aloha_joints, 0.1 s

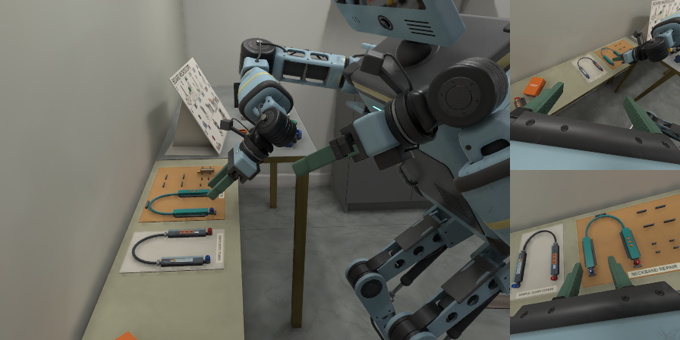R joints 138 24 -111 116 48 -84 -69, 577 -102 59, 69 -14 -71, -20 -98 0, 47. L joints 79 60 0 128 -81 85 -5, 463 265 269, 50 -64 -59, -83 -55 -10, 110. Torso joints 253. Base. Camera 704 786 504, -23 -88 -41, -97 25 -1
[1.382, 1.056, -0.002, 2.230, -1.407, 1.487, -0.095, 1.00, 2.405, 0.427, -1.942, 2.029, 0.840, -1.458, -1.202, 0.42, 0.253, 0.000, 0.000, 0.000]

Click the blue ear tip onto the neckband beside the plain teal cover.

[1.389, 1.057, -0.005, 2.229, -1.404, 1.487, -0.092, 1.00, 2.494, 0.533, -1.942, 2.140, 0.901, -1.461, -1.229, 0.79, 0.252, 0.000, 0.000, 0.000]
